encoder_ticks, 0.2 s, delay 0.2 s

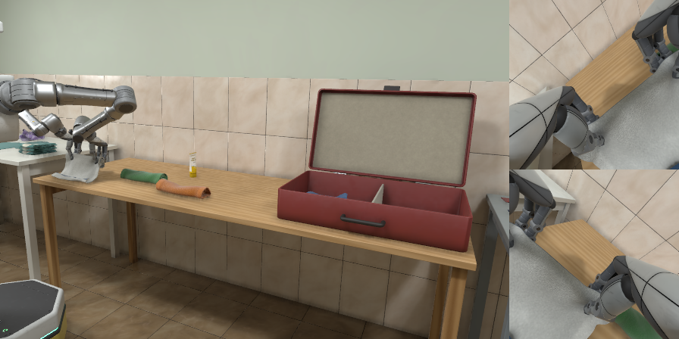R joints 78 51 -108 128 23 -70 112, 551 -99 100, 0 0 -100, 100 10 0, 8, tips 15 33 135, 27 57 137, 6 57 137, -11 53 133. L joints 72 48 -100 128 24 -75 107, 551 81 101, 0 1 -100, -99 10 0, 7, tips 15 -31 135, 26 -54 136, 9 -55 137, -12 -54 132. Torso joints 741. Base. Camera -894 -1730 518, 88 42 -22, 43 -90 3
2934,2625,816,3509,2307,1255,3327,8,15,33,135,27,57,137,6,57,137,-11,53,133,2868,2598,909,3501,2323,1196,3262,7,15,-31,135,26,-54,136,9,-55,137,-12,-54,132,741,0,0,2048

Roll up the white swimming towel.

3024,2661,851,3509,2429,1291,3267,0,22,82,111,18,29,122,5,40,128,-11,45,129,2951,2630,955,3499,2445,1219,3208,0,22,-79,111,17,-28,122,5,-39,128,-12,-51,131,741,0,0,2048
